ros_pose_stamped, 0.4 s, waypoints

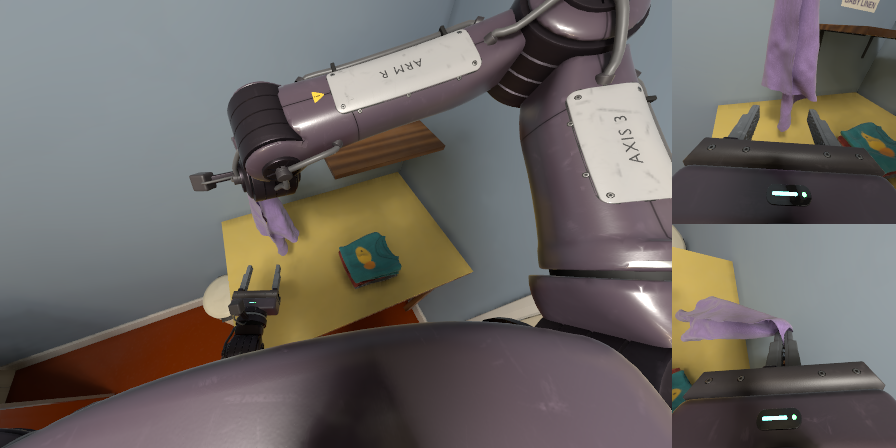R 523 98 516, 79 30 -54, 53 14 84, 2. L 398 145 242, 97 -16 -17, -16 -99 1, 69. Base. Camera 124 -11 841, 54 -10 -83, -18 -98 0
right_pose: {position: {x: 0.5229, y: 0.0977, z: 0.5155}, orientation: {x: 0.518, y: 0.709, z: 0.400, w: 0.261}}
right_gripper: {position: 0.0018}
left_pose: {position: {x: 0.3980, y: 0.1447, z: 0.2416}, orientation: {x: 0.764, y: -0.059, z: 0.640, w: 0.054}}
left_gripper: {position: 0.0689}
base: {forward: 0.0000, left: 0.0000, turn_left: 0.000}

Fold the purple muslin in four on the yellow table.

right_pose: {position: {x: 0.5233, y: 0.0969, z: 0.5161}, orientation: {x: 0.456, y: 0.742, z: 0.389, w: 0.301}}
right_gripper: {position: 0.0000}
left_pose: {position: {x: 0.3979, y: 0.1447, z: 0.2415}, orientation: {x: 0.764, y: -0.059, z: 0.640, w: 0.054}}
base: {forward: 0.0000, left: 0.0002, turn_left: 0.000}
